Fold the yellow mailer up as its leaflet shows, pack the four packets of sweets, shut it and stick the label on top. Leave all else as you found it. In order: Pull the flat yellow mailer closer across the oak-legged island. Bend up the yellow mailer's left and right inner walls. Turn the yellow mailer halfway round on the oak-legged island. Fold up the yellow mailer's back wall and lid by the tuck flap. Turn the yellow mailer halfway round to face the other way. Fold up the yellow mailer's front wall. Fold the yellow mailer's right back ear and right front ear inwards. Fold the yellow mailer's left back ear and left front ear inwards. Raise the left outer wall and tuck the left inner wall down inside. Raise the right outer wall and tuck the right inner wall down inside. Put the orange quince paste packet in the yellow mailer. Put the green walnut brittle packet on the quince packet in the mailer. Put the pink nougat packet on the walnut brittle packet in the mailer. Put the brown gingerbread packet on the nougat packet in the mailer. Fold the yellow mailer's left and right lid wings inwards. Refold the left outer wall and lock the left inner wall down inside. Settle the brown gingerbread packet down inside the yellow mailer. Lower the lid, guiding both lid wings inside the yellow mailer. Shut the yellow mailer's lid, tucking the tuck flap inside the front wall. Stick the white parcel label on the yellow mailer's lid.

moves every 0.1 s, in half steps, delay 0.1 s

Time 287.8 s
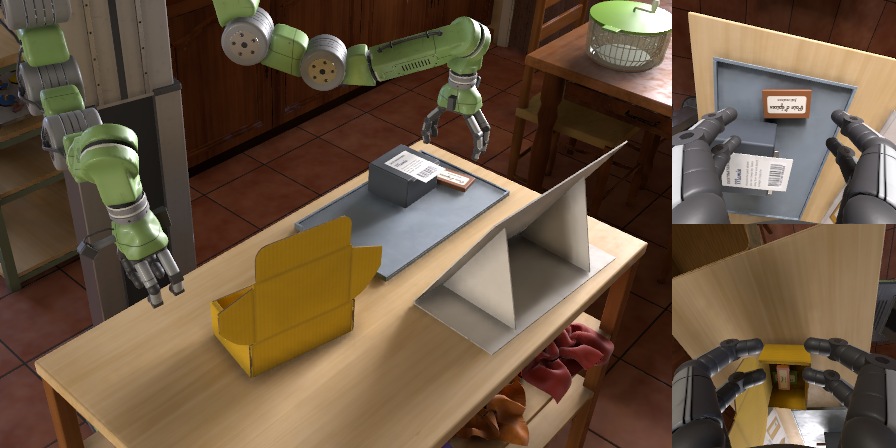C536 R434720504518598498444512582040t519472631i518528631m482528631r482472631e389689568 L572744660500600500584500445105t519560646i518440646m482440646r482560647e497697666

L500570500
L500566500
L497548500
L497528500
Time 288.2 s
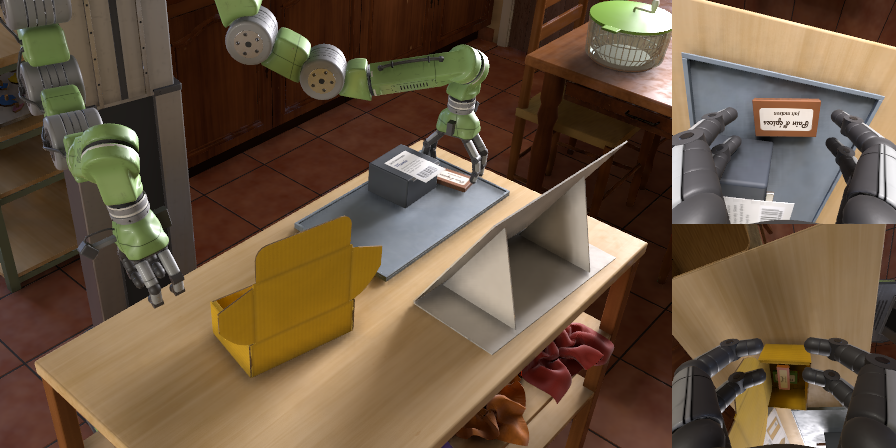C536 R434720504518598498444512582040t519472631i518528631m482528631r482472631e389689568 L573759660499600500584501446105t519560646i518440646m482440646r482560647e496702666

L497520500
L497520500
hold
L497502500
